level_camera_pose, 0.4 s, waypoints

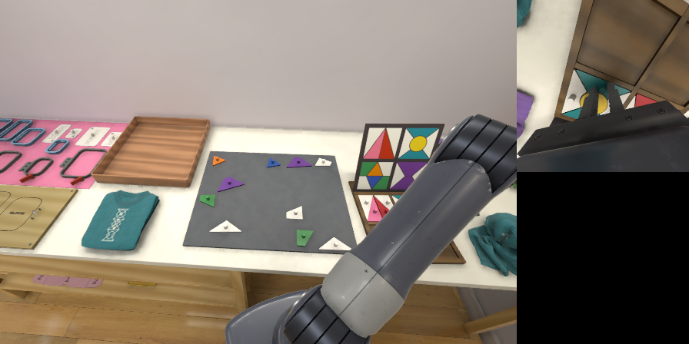R 534 661 427, 0 100 0, -77 0 -64, 20. Base. Camera 690, 0 73 69, 100 0 0
R633665357500600500423500436020 B500500500

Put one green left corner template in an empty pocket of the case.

R633664357500600500423501436025
